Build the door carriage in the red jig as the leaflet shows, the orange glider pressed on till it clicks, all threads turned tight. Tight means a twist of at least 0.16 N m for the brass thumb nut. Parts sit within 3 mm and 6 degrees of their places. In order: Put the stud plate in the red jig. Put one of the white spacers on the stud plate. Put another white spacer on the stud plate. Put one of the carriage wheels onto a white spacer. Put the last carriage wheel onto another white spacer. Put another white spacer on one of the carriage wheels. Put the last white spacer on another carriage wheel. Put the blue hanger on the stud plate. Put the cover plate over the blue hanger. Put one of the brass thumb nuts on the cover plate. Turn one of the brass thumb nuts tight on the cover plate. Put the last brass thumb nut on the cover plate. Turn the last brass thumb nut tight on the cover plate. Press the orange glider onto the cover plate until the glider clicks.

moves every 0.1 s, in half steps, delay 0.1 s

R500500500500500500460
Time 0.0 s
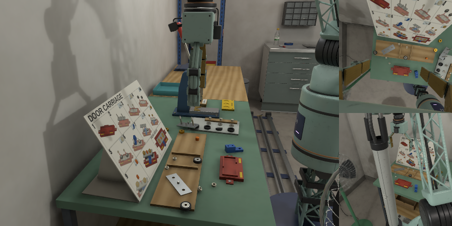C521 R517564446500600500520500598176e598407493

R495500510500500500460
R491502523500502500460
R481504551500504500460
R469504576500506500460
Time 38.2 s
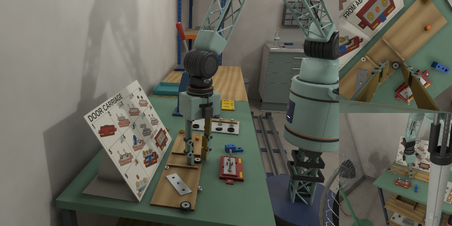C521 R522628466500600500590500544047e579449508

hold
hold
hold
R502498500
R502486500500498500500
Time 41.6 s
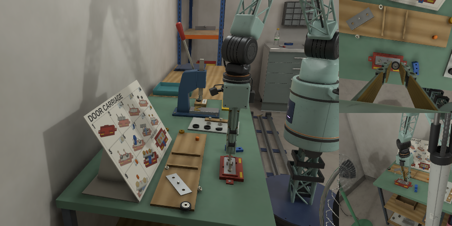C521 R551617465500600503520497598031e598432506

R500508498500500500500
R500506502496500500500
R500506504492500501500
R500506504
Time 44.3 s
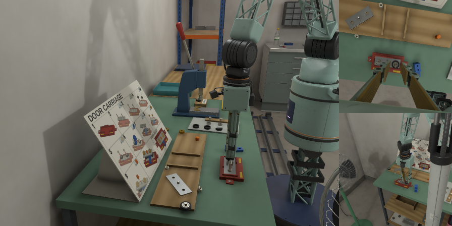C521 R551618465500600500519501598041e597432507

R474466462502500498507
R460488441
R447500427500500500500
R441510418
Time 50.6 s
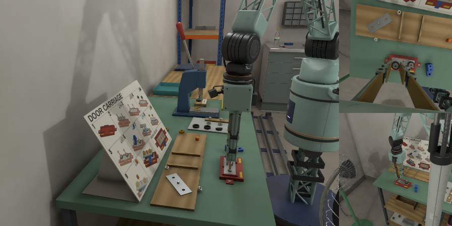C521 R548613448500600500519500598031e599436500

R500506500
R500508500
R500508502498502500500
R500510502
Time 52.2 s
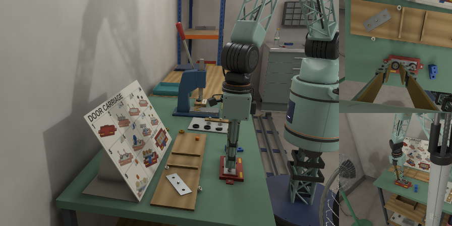C521 R548620448500600500520500598031e597440497

R500510500
R500510500
R500512500
R500510500
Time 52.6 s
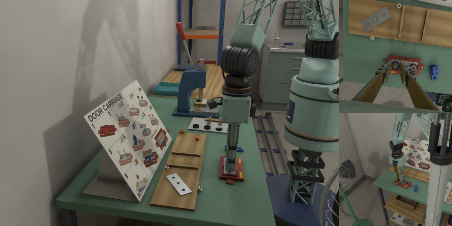C521 R548623448500600500520500598031e596441496

R500510500
hold
hold
R500502500
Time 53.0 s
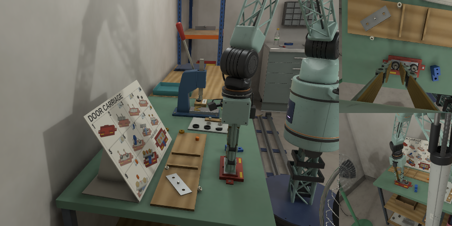C521 R548624448500600500520500598031e595442496

R500500500500500500510
hold
hold
hold
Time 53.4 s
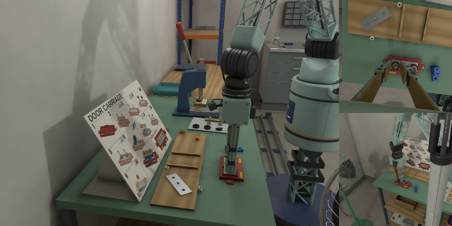C521 R548624448500600500520500598041e595442496

R500496500
R500484500
R500468500
R496456502500496500500
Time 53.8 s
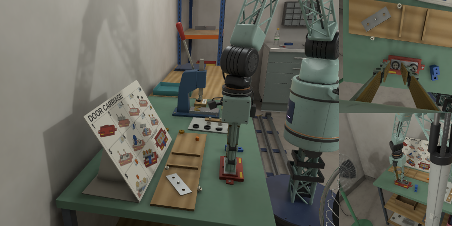C521 R548622448500600500520500598041e596441496

R486454501502490500500
R462470504502476498500
R438490504500462498483
R419504507500450500500
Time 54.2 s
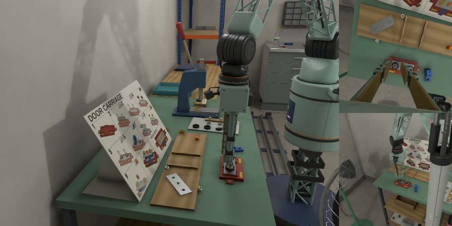C521 R543614448500600500508500600041e597437500

R417506507500442500500
R419508507500438502500
R423508507500436502500
R430508506498436504500
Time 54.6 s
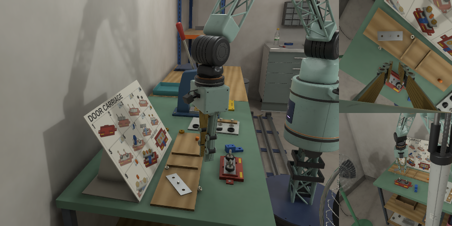C521 R526615450501600501465500594024e588444502

R428508505498438504500
R425508507500438504500
R424506505500438502500
R421510507500440502500
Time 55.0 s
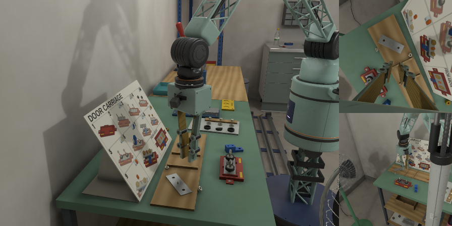C521 R510616451501600500427500568024e580451504

R419512507498444502500
R434518506498456504500
R450524505498468504500
R474528502500484504500
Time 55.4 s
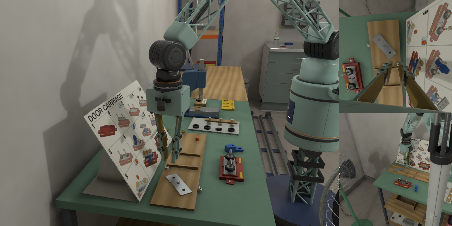C521 R495619453502600500407501537024e571461506

R492524501
R500512500500500504500
hold
hold
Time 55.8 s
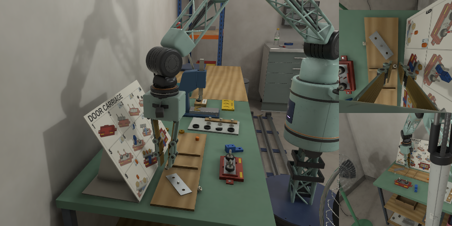C521 R493623453500600500405500532024e568465505

hold
R500512498
R500520500
R500522500
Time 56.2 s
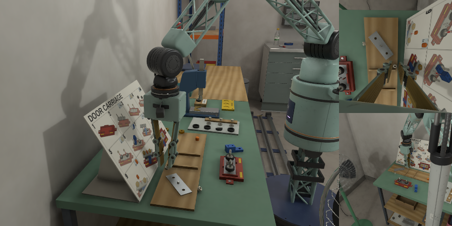C521 R493624453500600500405500532024e568465505

R500514500
R500508500
R500506500500500500484
R502502500
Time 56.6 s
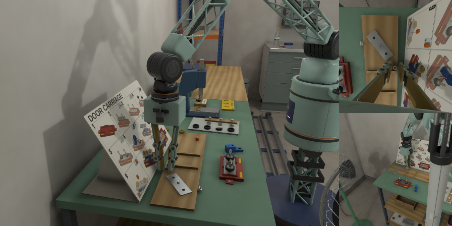C521 R493627453500600500405500532024e567467505

hold
hold
hold
hold
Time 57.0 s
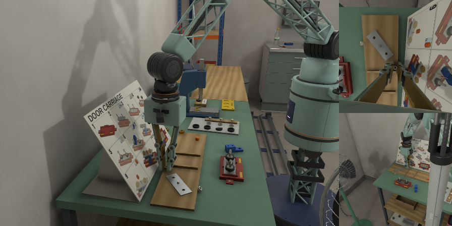C521 R493628453500600500405500532013e567467504

R500498500
R502486500500502500500
R508472501500508500500
R532464498500522500500
R557464494500536500500
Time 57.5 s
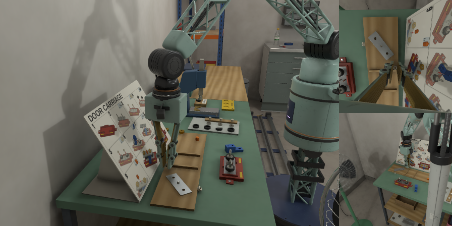C521 R494624453500600500407500537013e568465505

R575470493502550498500
R581472493502560498500
R579476493500566498500
R577476493500566496500
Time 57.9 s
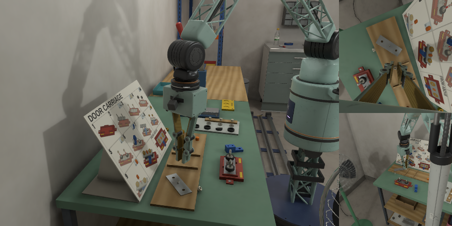C521 R510618451498600500428499569013e578453504

R572478495500564496500
R571480492500564496500
R575478493500566496500
R577478493500566496500
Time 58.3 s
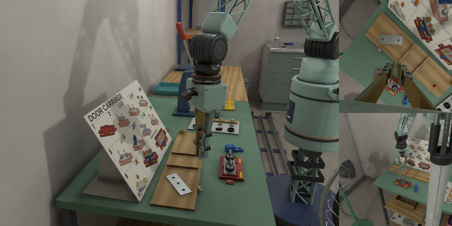C521 R525613450498600499468500595013e587444503

R581478493500562496500
R579480493500556496500
R565494494500542496500
R544512497502526498500
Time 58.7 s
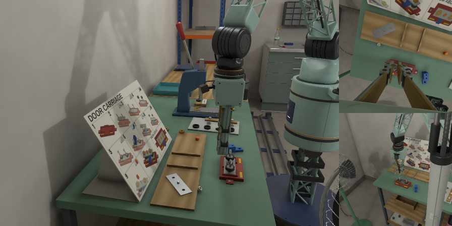C521 R542609448499600499512501599013e597435502

R522524499502512496500
R508522499
R498512500
hold
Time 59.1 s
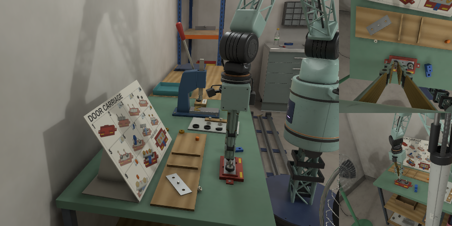C521 R546613448500600501520499598013e599436500

hold
hold
hold
R500502500
R500506500
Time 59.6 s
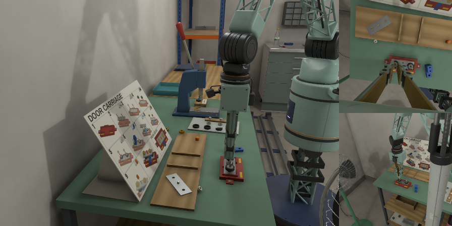C521 R546613448500600500520500598013e598436500

R500508500
R500508500
R500508500
R500508500
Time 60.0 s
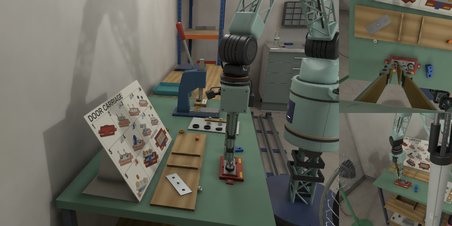C521 R546614448500600500520500598013e598437500

R500508500496500502500
R500510502494500502500
R502510504494500502500
R502510504494500502500
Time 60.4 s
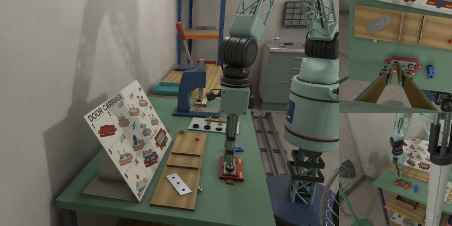C521 R546616448499600498520502598013e597437500

R502508502
R500508500
R500508496504500498500
R500506496508500497500
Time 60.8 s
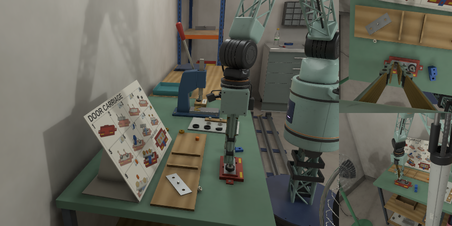C521 R546618449498600495520505598013e597437500

R500506496508500499500
R500510500
R500510500
R498508500500500500500
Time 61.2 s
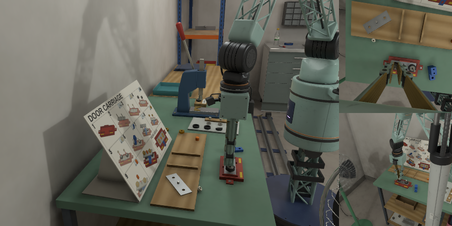C521 R546620448500600500520500598013e596440498

R500508500
R500510502
hold
hold
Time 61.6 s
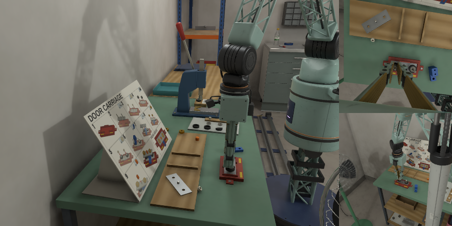C521 R546621448500600500520500598013e595441497

R500504500
R500502500
R500500500500500500510
hold
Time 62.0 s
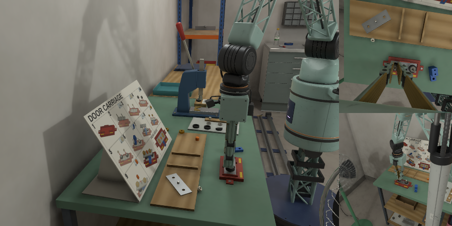C521 R546621448500600500520500598013e595441497

hold
hold
R500496500
R500484500
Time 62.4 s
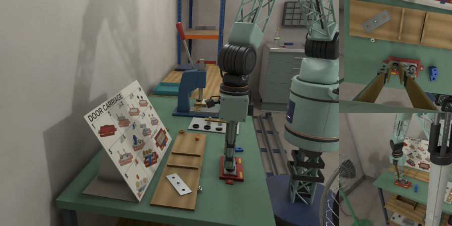C521 R546621448500600500520500598023e595441497

R500470500
R496458494502500506500
R489456487503500512500
R482470475505500518500
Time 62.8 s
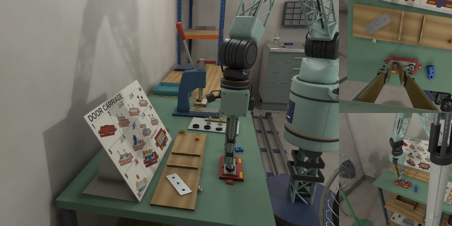C521 R546616448499600500520500598023e598437499

R470488464505500522508
R465504456506500528500
R463510454508500533500
R465516452508500535500
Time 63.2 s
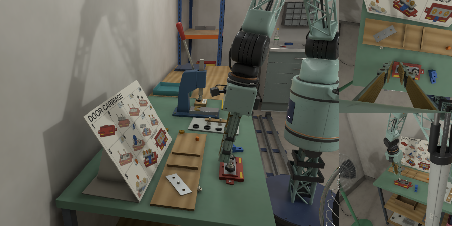C521 R540612441484599503520500598024e603437494

R463518450506500536500
R461520449506498538500
R463522454506498536500
R462528460504500532500
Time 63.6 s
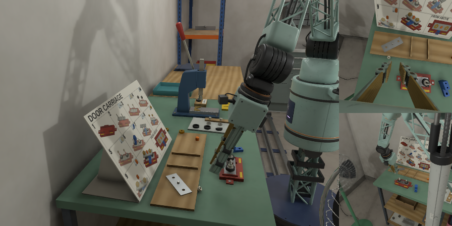C521 R532615432462592508520499598031e608444483

R464530470502500524500
R475526484501498516500
R486518495
R494508502
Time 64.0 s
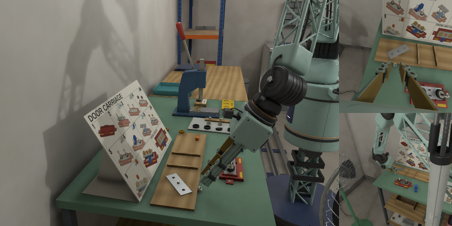C521 R525621425448585511520500598031e609454474

hold
hold
hold
R492514501
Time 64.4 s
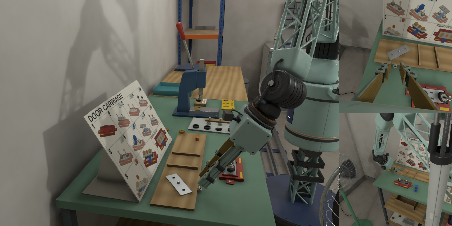C521 R525622425447584510519500598031e608455473

R484528503
R482532505
R486522503
R492510501
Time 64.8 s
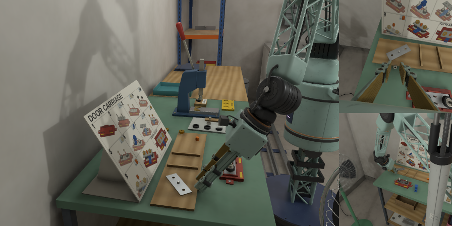C521 R522627426447584511520500598031e606459473

R496508500500500500476
hold
hold
hold
